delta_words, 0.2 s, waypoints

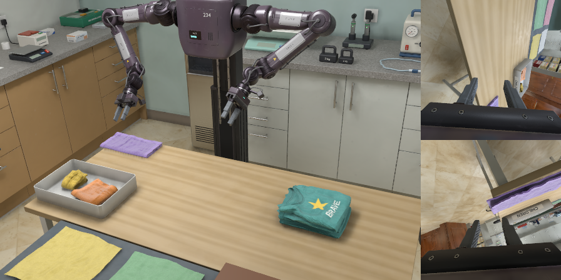R -480 916 1959, -30 56 -77, 80 -29 -52, 42. L 29 826 1716, -51 67 -54, -46 -74 -48, 50. Base. Camera 985, -2 47 88, 100 5 0

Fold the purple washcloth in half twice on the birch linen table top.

R down 5 away 3 tipnear 6 cw 5 tipright 4 L right 0 B500500500
